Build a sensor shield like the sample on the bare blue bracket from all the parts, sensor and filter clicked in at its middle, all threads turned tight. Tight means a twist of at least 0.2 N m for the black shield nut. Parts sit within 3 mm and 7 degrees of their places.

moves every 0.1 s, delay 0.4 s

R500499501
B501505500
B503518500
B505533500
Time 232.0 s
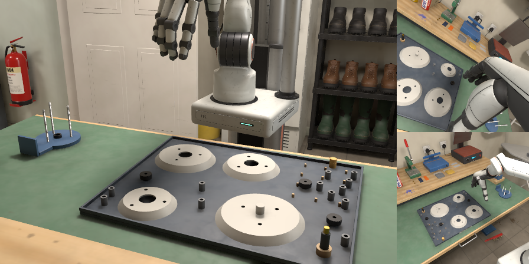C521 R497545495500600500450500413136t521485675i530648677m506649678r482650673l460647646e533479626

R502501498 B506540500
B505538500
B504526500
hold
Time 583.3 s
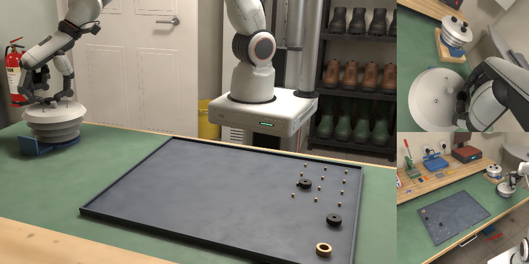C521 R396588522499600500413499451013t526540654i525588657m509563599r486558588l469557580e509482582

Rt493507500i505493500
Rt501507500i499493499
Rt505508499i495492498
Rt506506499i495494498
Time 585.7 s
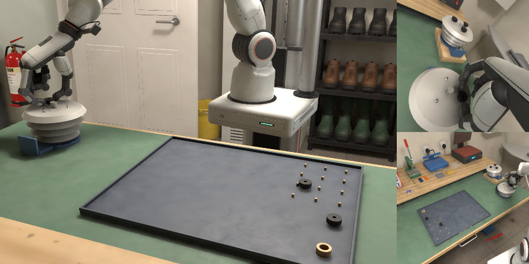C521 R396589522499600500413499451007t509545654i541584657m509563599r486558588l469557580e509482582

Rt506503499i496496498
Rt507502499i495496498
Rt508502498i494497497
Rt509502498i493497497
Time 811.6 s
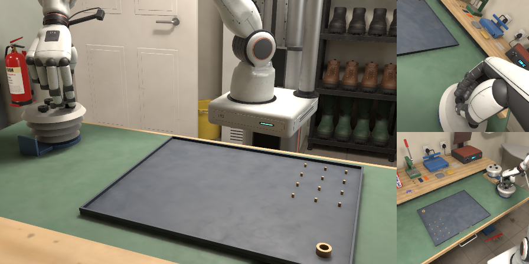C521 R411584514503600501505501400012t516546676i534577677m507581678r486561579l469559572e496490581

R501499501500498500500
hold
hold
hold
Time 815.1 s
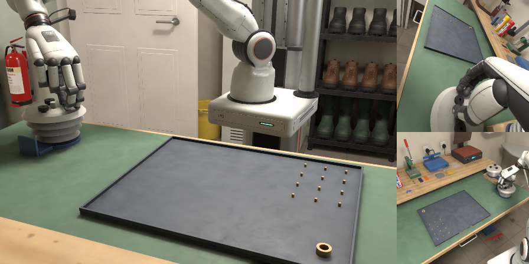C521 R411584514500600500564500423033t521539676i534594678m509593678r486557593l470556584e481505574

Rt500499500i500496500m500495500
Rt500498500m500495500
Ri500496500m500495500
Ri500496500m500495500
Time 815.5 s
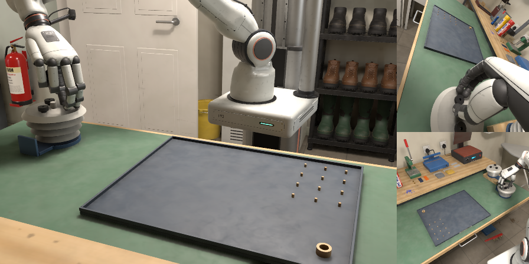C521 R411584514500600500564500423025t521542676i534590678m509588678r486557593l470556584e481505574

Ri500496500m500498500
Ri500496500m500500499
Ri500496500
Ri500496500
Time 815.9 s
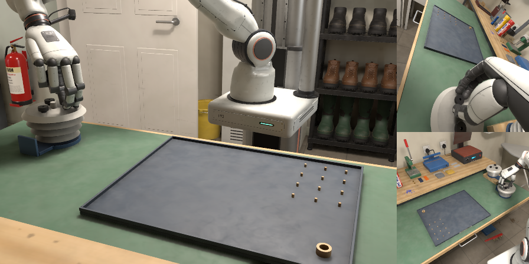C521 R411584514500600500564500423022t521541676i534585678m509583678r486557593l470556584e481505574

Rt500504500i499499500m500497500
Rt501513497i498496498m499494498r500500498l500500498
Rt502522494i498491496m499489496r500500496l501500496
Rt502522493i498490496m499489495r500500496
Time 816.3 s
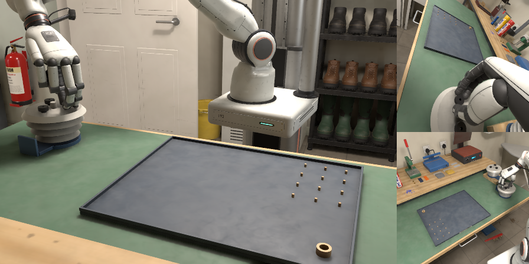C521 R411583514500600500564500423021t521541676i534582678m509584678r486557593l470556584e481505573

Rt502519495r500500496l501501496
Rt501519495r500500496l501501496
Rr500501496
Rr500501496l500501497
Rr499501496l500501497
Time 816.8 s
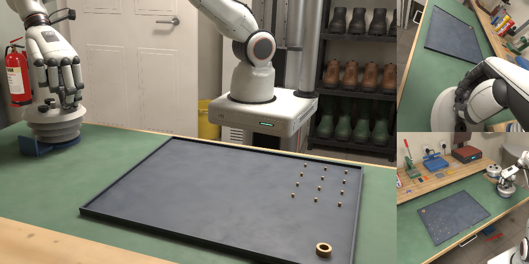C521 R411584514500600500564500423016t522544676i534581678m509582678r486557589l470556581e481505574

hold
R501499500500503500500r499501497l500501497
R501499500500509500500
R501499500500513500500
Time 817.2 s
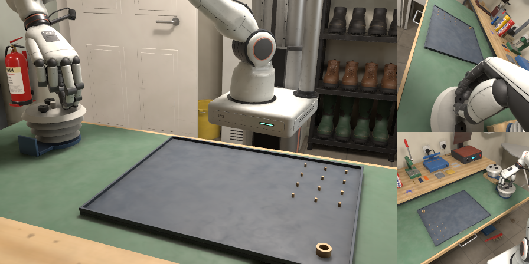C521 R411584514500600500564500423016t522544676i533581678m509582678r486558584l470557576e481505574

R501499501500515500500t502520494i498490497m499488495r500502498l500501499
R501499501499516501500i498491497m499489495
R500499501499516501500t503519494i499492497
R501498500500516500500t505519494r500501499
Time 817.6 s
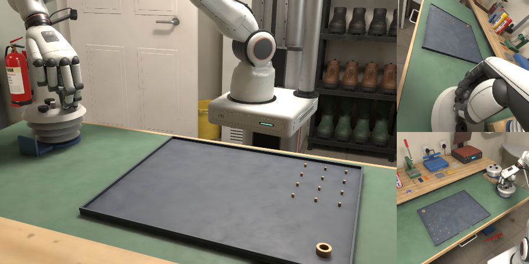C521 R411584514501600501557500418016t521544676i533581677m509582678r486559581l469558573e483502575

R501498500500516500500t506518495
R501498500500516501500
R501498501500515501500t508521494i497492497m500488495
R501498501500515501500t509523493i497491497m500486494
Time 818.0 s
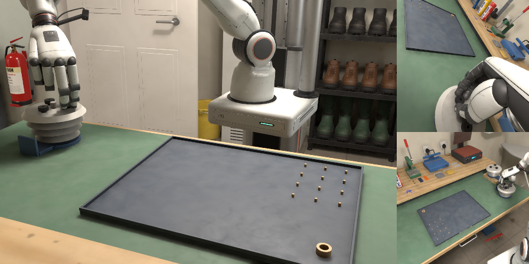C521 R411584514501600501536500407014t518545676i534580677m508582677r486560580l469559572e489496578

R501498501499516501500t510526491i497490496m500484493
R501498501499516501500t511526491m499484492
R500498501500516501500t513526491
R500498501500515501500m498483491
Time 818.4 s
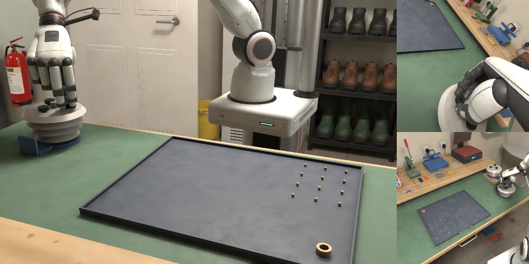C521 R411584514502600501514501401013t516546675i534579677m509582678r486561579l469559572e495491580

R501498501500510501500
R501498501500507500500t516526491m499482491
R500499501500499500500
hold
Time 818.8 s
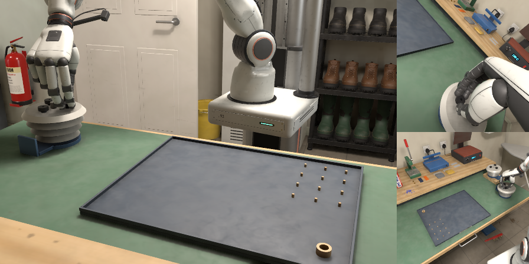C521 R412584514502600500491500400012t514547675i534578677m509583678r486561579l469559572e501486582

Rt517526492m499481491
hold
hold
Rt512518495i497493498m498486494
